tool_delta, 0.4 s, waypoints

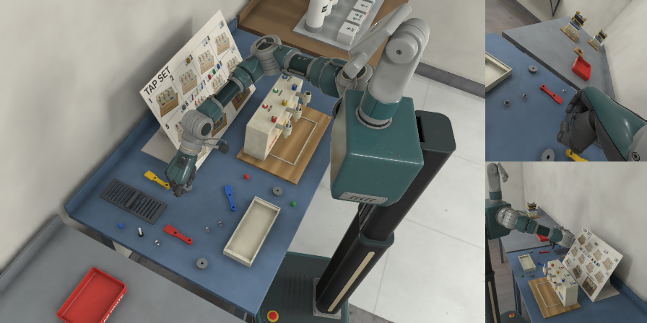R -101 1130 722, 2 100 0, -48 1 -88, 7, tips 17 31 106, 18 62 107, 7 43 75, -10 40 66, -22 39 60. Base. Camera 2042, 5 80 59, 100 -7 0

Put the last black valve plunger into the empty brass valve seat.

R442645542499499526500t500500500i500500500m500500500r500500500l500500500 B500500500
